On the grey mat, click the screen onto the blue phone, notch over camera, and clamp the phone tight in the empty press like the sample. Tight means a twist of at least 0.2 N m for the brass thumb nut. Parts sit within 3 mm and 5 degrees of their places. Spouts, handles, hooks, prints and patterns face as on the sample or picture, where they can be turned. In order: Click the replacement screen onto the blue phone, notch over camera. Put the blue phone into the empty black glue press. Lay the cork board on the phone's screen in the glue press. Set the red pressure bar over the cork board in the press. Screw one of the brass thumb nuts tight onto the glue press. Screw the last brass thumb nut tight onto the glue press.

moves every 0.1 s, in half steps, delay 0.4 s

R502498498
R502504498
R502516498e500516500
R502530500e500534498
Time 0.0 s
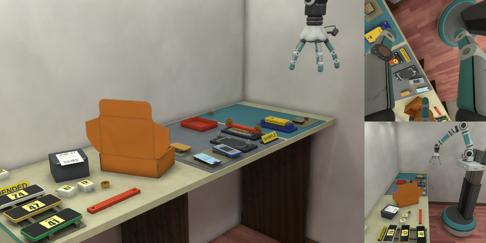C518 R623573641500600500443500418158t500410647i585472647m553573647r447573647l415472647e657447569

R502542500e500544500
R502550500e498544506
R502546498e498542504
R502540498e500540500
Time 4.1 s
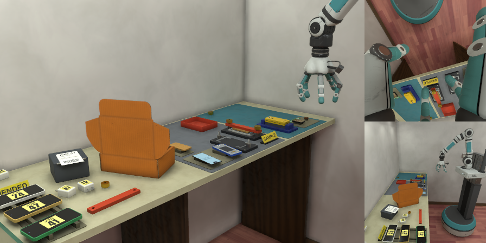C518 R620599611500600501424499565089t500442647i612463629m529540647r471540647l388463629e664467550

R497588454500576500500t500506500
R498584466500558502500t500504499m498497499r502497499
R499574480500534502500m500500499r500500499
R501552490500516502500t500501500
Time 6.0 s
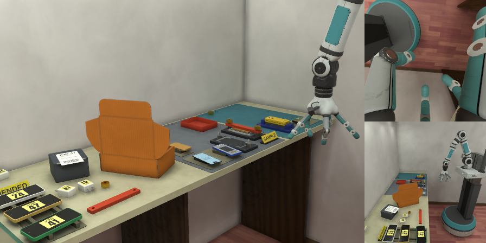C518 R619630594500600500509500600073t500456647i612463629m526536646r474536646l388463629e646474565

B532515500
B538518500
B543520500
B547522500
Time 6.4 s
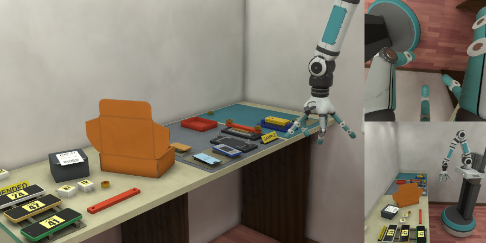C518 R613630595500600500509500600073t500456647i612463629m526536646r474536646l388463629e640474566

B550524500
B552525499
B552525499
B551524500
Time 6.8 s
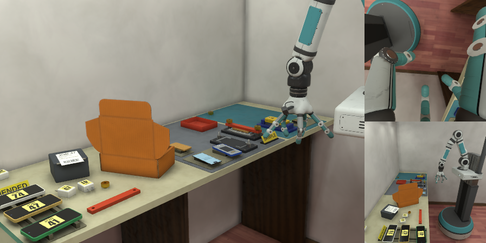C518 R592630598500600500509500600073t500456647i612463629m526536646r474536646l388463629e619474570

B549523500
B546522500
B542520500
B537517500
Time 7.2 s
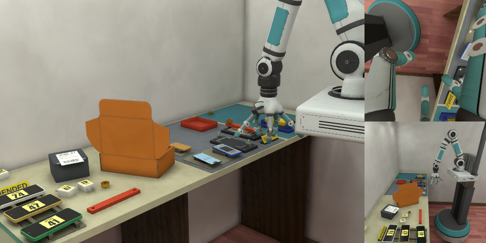C518 R567630603500600500509500600073t500456647i612463629m526536646r474536646l388463629e594474574

B530514500
B523511500
B515508500
B507504500
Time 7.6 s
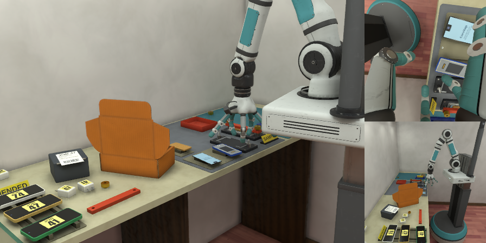C518 R546630606500600500509500600073t500456647i612463629m526536646r474536646l388463629e574474577

hold
hold
hold
hold
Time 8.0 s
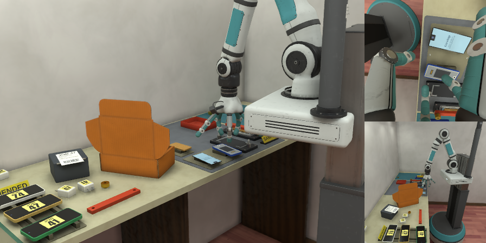C518 R538630607500600500509500600073t500456647i612463629m526536646r474536646l388463629e566474578

R496500502500506500500
R490498503498514500500
R476498506498532500500
R459500509500554500500
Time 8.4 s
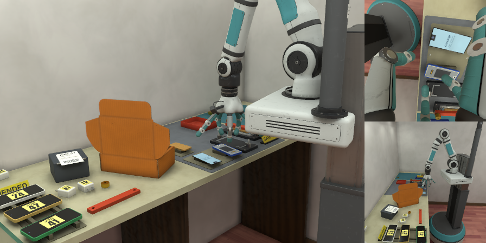C518 R539630607500600500509500600073t500456647i612463629m526536646r474536646l388463629e566474578

R443504514502570500500
R439510516500578500500
R443528514500572500500
R453548513500560502500
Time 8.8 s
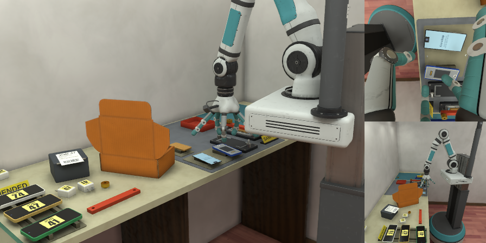C518 R533630609500600500533500594073t500456647i612463629m526536646r474536646l388463629e563475579

R471560508500538502500
R490558503500518502500
R500540500
R502520500
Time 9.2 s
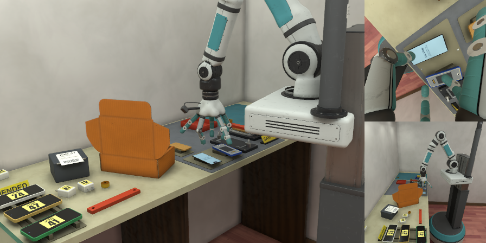C518 R520637611501600500576500564073t500456647i612463629m526536646r474536646l388463629e552481585

R502506500502500500500
hold
hold
hold
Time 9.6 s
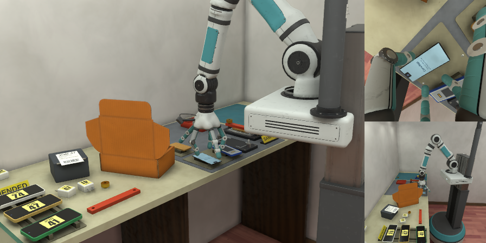C518 R518646612500600499581500558073t500456647i612463629m526536646r474536646l388463629e546488590

R504506498
R504514496
R504520496
R502522498t500502500m499499500r501499500
R502518500t500506500m497496500r503496500
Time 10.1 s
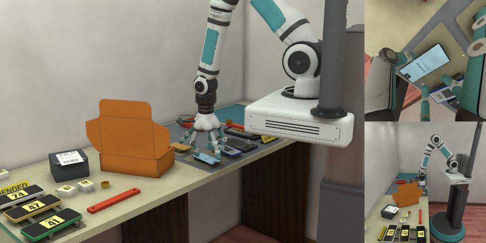C518 R518646612500600500582500558073t500456647i612463629m526536646r474536646l388463629e545488590

R504508500t500509500m495494500r505494500
Rt500510500m494492500r506492500
Rt500510500m494491500r506491500
Rt500508500m493491500r507491500
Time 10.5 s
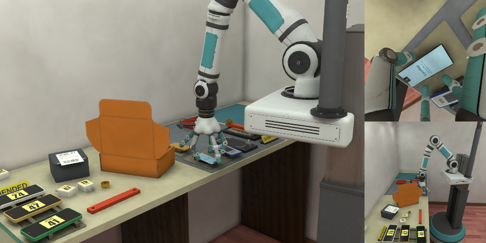C518 R518651611500600500582500558071t500457647i612463629m526535646r474535646l388463629e542492592

Rt500503498m500499499r500499499
Rt500506497i496502504m499497498r501497498l504502504
Ri494502505l506502505
R502498500t500508497i494502505m498495498r502495498l506502505
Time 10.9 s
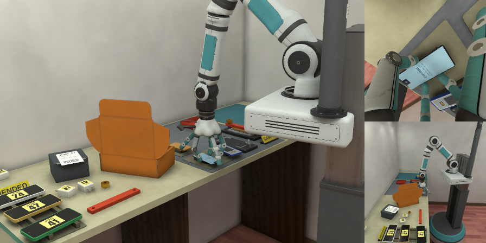C518 R519652611500600500582500558053t500466648i612463629m520528647r480528647l388463629e542492592

Rt500507498i494502505l506502505
R502498500i494502505m498496499r503495499l506502505
Ri494502505l506502505
hold
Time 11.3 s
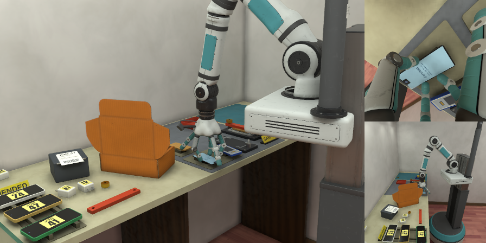C518 R519652611500600500582500558052t500468647i608465633m520528646r480528646l392465633e542492592

Ri498501501l502501501
Ri501500499l499500499
R502494498
R502484498
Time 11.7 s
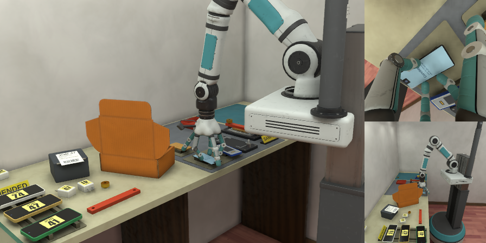C518 R519651611500600500582500558047t500472645i602467639m519527646r481527646l398467639e543492592

R502470500500496500500
R504462502500490500500
R508468507500472502500
R513482511500454500500
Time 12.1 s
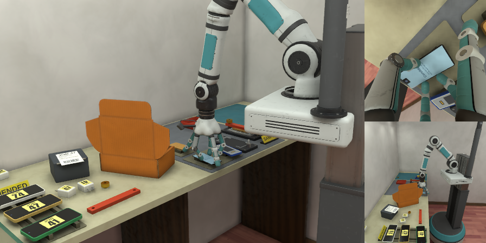C518 R519650611500600500582500558046t500472646i598468641m519526646r481526646l402468641e543490591

R517492515500436500500
R519496515500422500500
R523498516500416500500
R523498518500416500500
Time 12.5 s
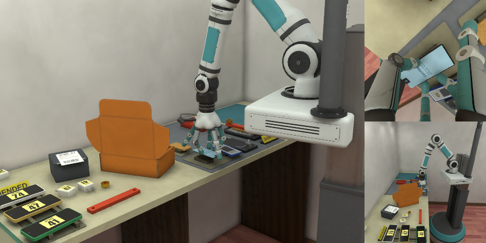C518 R519644612500600500572500570046t500471646i598468641m519526646r481526646l402468641e548486589

R521498519500416500500
R521500517500416500500
R521500517500414500500
R521498517500414500500
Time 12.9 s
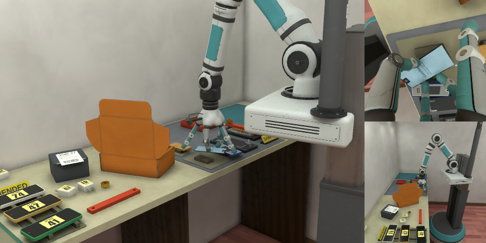C518 R524643616500600500521500598046t500471646i598468641m519526646r481526646l402468641e551486591

R521498517500416500500
R521498517500416500500
R521498517500414500500
R521498517500414500500
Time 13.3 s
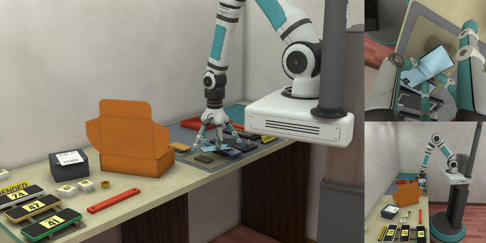C518 R528644620500600500458500591046t500471646i598468641m519526646r481526646l402468641e553486594

R521500515500416500500
R521500515500416500500
R521498517502414500500
R521498517502416500500
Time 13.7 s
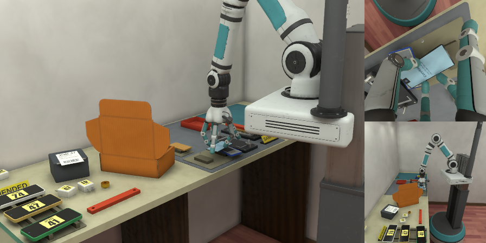C518 R532643624500600500412500547046t500471646i598468641m519526646r481526646l402468641e556486596

R519498513500426500500
R515498511500438500500
R512498507500460500500
R508500503500480500500
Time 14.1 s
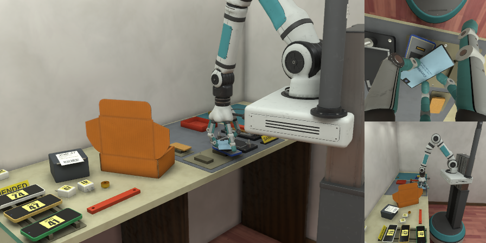C518 R536644628500600500401500484046t500471646i598468641m519526646r481526646l402468641e558486598

R504500500
R502498500500498500500
hold
hold
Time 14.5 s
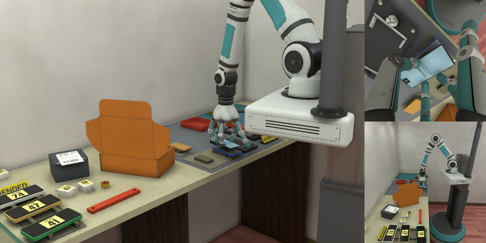C518 R539643630500600500415500447046t500471646i598468641m519526646r481526646l402468641e560486599

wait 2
R500502498
R500508498
R502516500
R502520500
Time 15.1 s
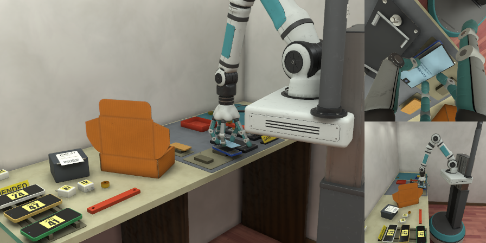C518 R539644630500600500416500446046t500471646i598468641m519526646r481526646l402468641e560486599

R502516500502500500500
R502510498
R502504498
R502502500
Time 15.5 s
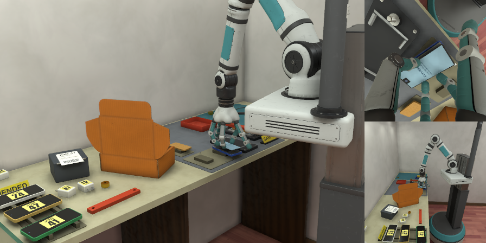C518 R539647630500600499416500446046t500471646i598468641m519526646r481526646l402468641e558489602

hold
Rr502497499
Rt500499499m500500499r500500499
Rt500493501i510497492m502504500r497504500l490497492
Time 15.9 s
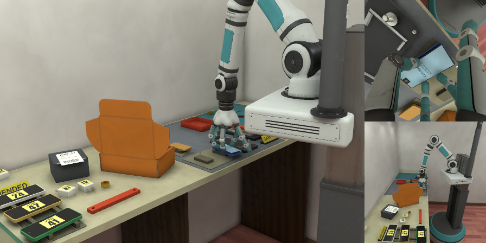C518 R539649630500600500416500446046t500471646i598468641m519526646r481526646l402468641e557490603

Rt500489501i515495487m504506500r495506500l485495487
Rt500490501m504506501r495506501
hold
Rr499502500
Ri506498494m501501500l494498494
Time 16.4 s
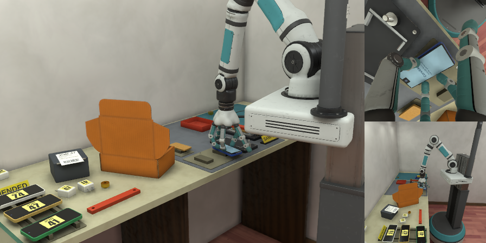C518 R539649630500600500416500446052t500467646i601467639m520528646r480528646l399467639e557490603

Ri504499496l496499496
hold
Ri504499496l496499496
Ri504499496l496499496
hold
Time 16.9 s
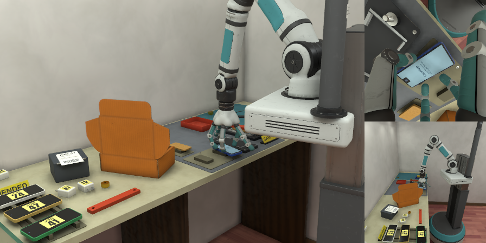C518 R539649630500600500416500446065t500459647i609465633m524533646r476533646l391465633e557490603

hold
R502494498
R502490500t500502500m499499500r501499500
R502492500t500505500m497496500r503496500
R502494500t500508500m495493500r505493500
Rt500510500m494491500r506491500
Rt500511500m493491500r506491500
R502500500t500502499i503498497m499498499r501498499l497498497
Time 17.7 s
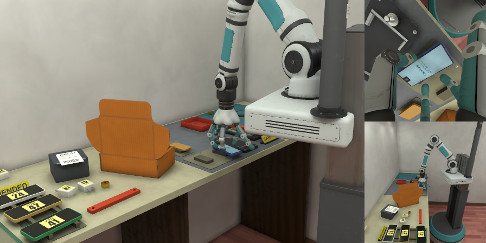C518 R539648630500600500416500446062t500462646i609465633m523532646r477532646l391465633e558489602

Rt500505498i501499499m497496498r503496498l499499499
R500502500t500502500i504499496m499498500r502498500l496499496
Ri503499497m498498501
R502502498t500502501m498498501r502498501l497499497
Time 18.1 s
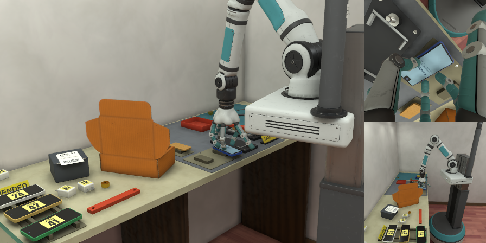C518 R539647630500600500416500446040t500473646i609465633m516523646r483523646l391465633e558489602

R502504498t500502499m499499499r501499499
R502508498t500500501i503499497m500499500r500499500
R502512500t500501500m499499500r501499500
R502516500t500504499i500500499m498497499r502497499l499500499
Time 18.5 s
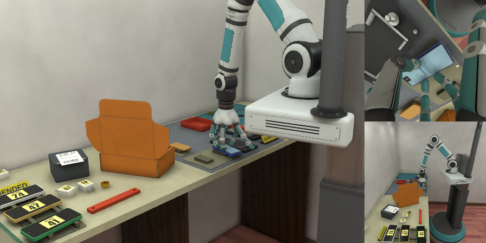C518 R539648630500600500416500446035t500475646i610464632m515521647r485521646l390465632e558489602

R502522500t500504498i497501503m497496498l503501502
R502528500i496501504l505501504
R500530498i496501503m499498500l504501503
R500532498i496501503l502501501
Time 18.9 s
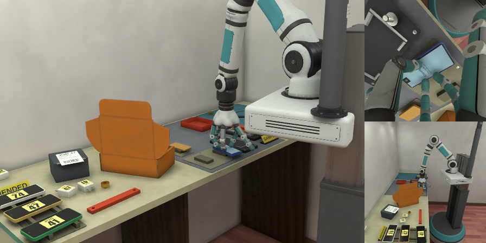C518 R539649630500600500416500446032t500477646i609464632m514520646r486520646l390464632e557490603

hold
hold
R500528498
R500520498
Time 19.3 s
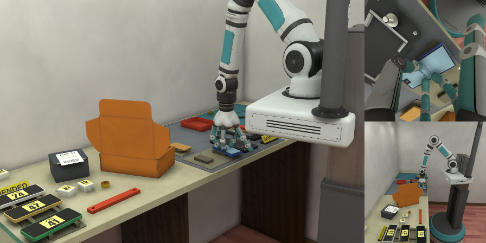C518 R539650631500600501416501446027t500478644i602467638m512517644r488518644l399467639e557491604

R500510498
R500500498
R500490498i501500499l496499497
R502486498
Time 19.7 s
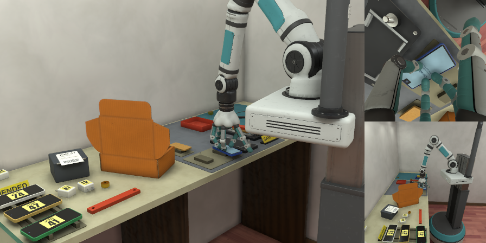C518 R539650631500600501416501446027t500478644i601467639m512517644r488518644l402468641e557491603

R502486498i503499498l496498497
R502490496500496500500t500493502i503499498m504505501r496505501l493497495
R502492494500490500500t500480503i510497492m511516502r489515502l488496490
R503494492500488500500t500472502i512496490m516522502r484522502l491497492
